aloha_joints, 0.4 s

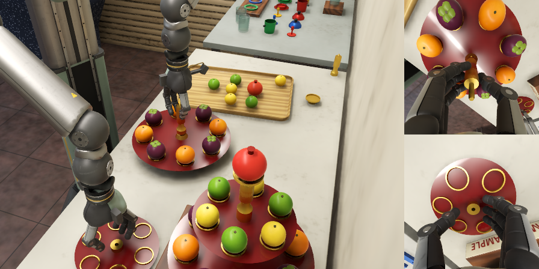R joints 79 30 -123 58 -52 11 31, 604 -333 845, 0 0 -100, -5 100 0, 43, tips 0 -32 145, 23 29 146, 0 29 146, -23 29 146. L joints 96 10 -126 103 -54 -2 -18, 446 36 945, 0 -1 -100, 94 -33 1, 20, tips 0 19 145, 23 -10 145, 0 -19 147, -23 -10 145. Torso joints 884. Base. Camera 1129 -556 1585, -55 55 -63, 71 70 0
[1.682, 0.169, -2.196, 1.796, -0.948, -0.029, -0.321, 0.16, 0.000, 0.019, 0.145, 0.023, -0.010, 0.145, 0.000, -0.019, 0.147, -0.023, -0.010, 0.145, 1.375, 0.532, -2.143, 1.005, -0.903, 0.189, 0.536, 0.34, 0.000, -0.032, 0.145, 0.023, 0.029, 0.146, 0.000, 0.029, 0.146, -0.023, 0.029, 0.146, 0.884, 0.000, 0.000, 0.000]

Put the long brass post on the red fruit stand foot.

[1.677, 0.170, -2.207, 1.794, -0.939, -0.025, -1.226, 0.04, 0.000, 0.010, 0.142, 0.023, -0.010, 0.145, 0.000, -0.008, 0.144, -0.023, -0.011, 0.145, 1.370, 0.527, -2.144, 0.996, -0.899, 0.191, 0.535, 0.34, 0.000, -0.031, 0.145, 0.023, 0.029, 0.147, 0.000, 0.029, 0.147, -0.023, 0.029, 0.147, 0.887, 0.000, 0.000, 0.000]
